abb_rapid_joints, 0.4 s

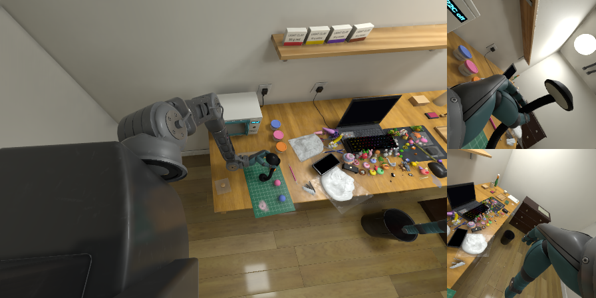R joints 97 14 -84 83 -119 85 -111, 610 38 530, 0 0 -100, 100 0 0, 96, tips 15 -12 123, 21 106 124, 4 106 125, -13 107 122. L joints 24 53 -96 75 95 81 71, 447 343 157, 76 -64 15, -63 -77 -8, 13, tips 16 -30 125, 21 -58 126, 4 -57 125, -13 -55 121. Torso joints 505. Base. Camera 164 63 899, 3 46 -89, 100 -7 0
T_ROB_R: MoveAbsJ [97.0,13.6,-84.0,83.2,-118.7,85.2,-110.7], vmax, fine, tool0;
T_ROB_R: g_MoveTo 96.0;
T_ROB_R: Set_thumb [14.9,-12.0,123.1];
T_ROB_R: Set_index [21.1,105.6,124.2];
T_ROB_R: Set_middle [3.9,106.3,125.3];
T_ROB_R: Set_ring [-12.6,106.7,121.6];
T_ROB_L: MoveAbsJ [24.4,52.6,-96.0,74.5,94.6,81.1,70.7], vmax, fine, tool0;
T_ROB_L: g_MoveTo 12.6;
T_ROB_L: Set_thumb [15.7,-30.2,124.5];
T_ROB_L: Set_index [20.8,-58.4,126.1];
T_ROB_L: Set_middle [3.9,-57.4,125.2];
T_ROB_L: Set_ring [-12.6,-55.1,120.6];
Set_torso [504.8];
Set_base [0.0,0.0,0.0];

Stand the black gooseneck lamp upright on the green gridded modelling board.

T_ROB_L: MoveAbsJ [23.9,51.8,-95.9,73.4,93.8,82.7,70.7], vmax, fine, tool0;
T_ROB_L: g_MoveTo 0.0;
T_ROB_L: Set_thumb [12.6,-48.2,118.5];
T_ROB_L: Set_index [20.6,-47.1,121.6];
T_ROB_L: Set_middle [4.2,-54.0,123.1];
T_ROB_L: Set_ring [-12.6,-54.2,120.6];
